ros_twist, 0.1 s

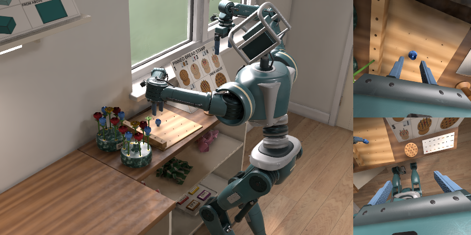R 331 -160 390, 0 0 -100, 0 -100 0, 110. L 513 136 100, 5 -1 -100, 0 -100 1, 43. Base. Camera -733 1637 1229, 52 -69 -51, -80 -61 1

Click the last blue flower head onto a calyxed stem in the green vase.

right_twist: {linear: {x: 0.000, y: 0.000, z: 0.000}, angular: {x: 0.00, y: 0.00, z: 0.00}}
right_gripper: {position: 0.110}
left_twist: {linear: {x: 0.000, y: -0.006, z: -0.075}, angular: {x: 0.01, y: 0.15, z: 0.01}}
left_gripper: {position: 0.043}
cmd_vel: {linear: {x: 0.000, y: 0.000}, angular: {z: 0.00}}
